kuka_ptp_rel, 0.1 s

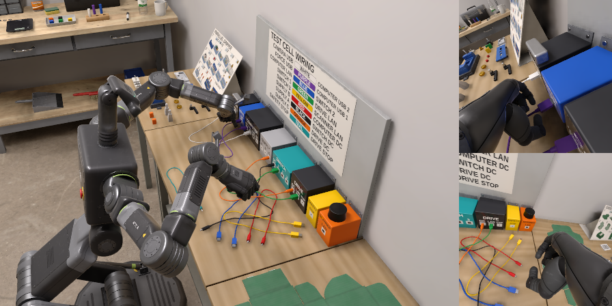R joints 152 77 -106 127 -94 91 -98, 419 -318 241, 13 22 -97, 87 -50 0, 8, tips 18 30 107, 18 64 108, 7 43 74, -10 41 66, -22 39 60. L joints 111 39 -115 74 64 -85 135, 653 383 31, 31 0 -95, 0 -100 0, 11, tips 18 -28 106, 18 -65 108, 7 -43 74, -10 -40 66, -22 -40 59. Torso joints 187. Base. Camera 17 -1301 1183, 28 76 -59, 94 -34 0

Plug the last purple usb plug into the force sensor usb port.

L: GRIP(3.8)
L: SET_thumb({thumb_x 0.0, thumb_y -1.0, thumb_z 0.0})
L: SET_index({index_x 0.0, index_y 1.0, index_z 0.0})
